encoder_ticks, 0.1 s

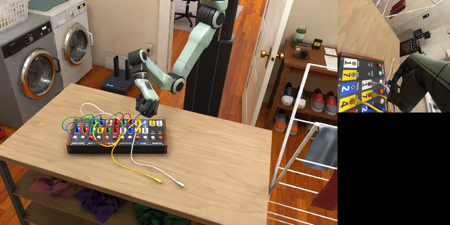R joints 28 33 105 42 -109 -78, 659 -160 154, 41 -17 -90, 41 91 1, 0, tips 22 43 128, 25 66 132, 8 54 75, -14 51 67. Torso joints 600. Base. Camera 1662 220 993, -77 -20 -60, -30 95 6
2367,2428,3244,2528,808,1162,0,22,43,128,25,66,132,8,54,75,-14,51,67,600,0,0,2048

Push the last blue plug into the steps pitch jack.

2401,2335,3336,2530,849,1089,0,26,68,114,30,41,114,8,53,76,-14,51,67,600,0,0,2048
